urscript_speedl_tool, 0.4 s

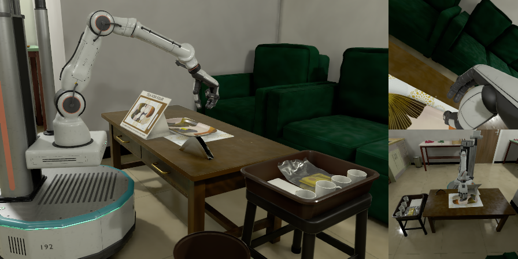R 55 365 1767, -5 100 -2, 89 5 46, 31, tips 21 40 176, 33 92 178, 9 93 178, -14 57 94, -30 56 84. Base. Camera 490, 0 27 96, 100 -1 0

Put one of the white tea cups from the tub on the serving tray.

speedl(in_tool([0.000, -0.001, 0.000, 0.00, 0.00, 0.00]), a=5)
rq_move(197)
set_thumb([0.000, 0.000, 0.000])
set_index([0.000, 0.000, 0.000])
set_middle([0.000, 0.000, 0.000])
set_ring([0.000, 0.000, 0.000])
set_little([0.000, 0.000, 0.000])
set_base([0.033, -0.082, -0.001])
